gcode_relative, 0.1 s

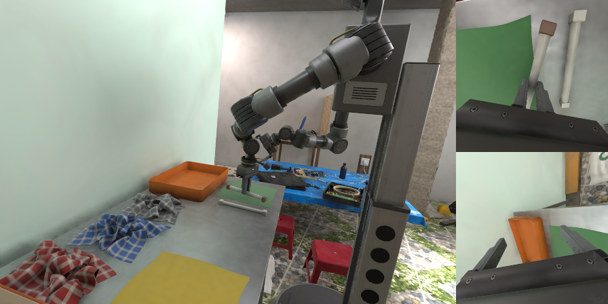R 487 -212 168, 77 0 -64, -64 -6 -77, 110. L 429 82 53, 0 0 -100, 28 96 0, 16. Base. Camera 143 1082 452, 35 -91 -21, -92 -38 8

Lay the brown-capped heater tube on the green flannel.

T2 G91 G1 X2.1 Y-5.1 Z-0.4 A0.0 B0.0 C-3.5 S14.9
